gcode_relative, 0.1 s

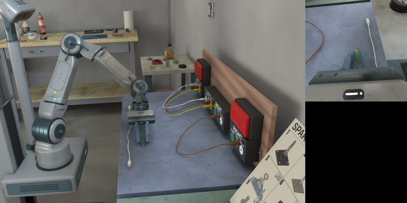R 462 -123 16, 2 -70 -72, -100 -3 1, 26. Base. Camera 457 -1149 589, 5 93 -37, 100 -6 -4

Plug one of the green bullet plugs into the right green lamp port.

G91 G1 X0.2 Y0.2 Z-0.5 A-0.1 B0.0 C-0.5 S0.0
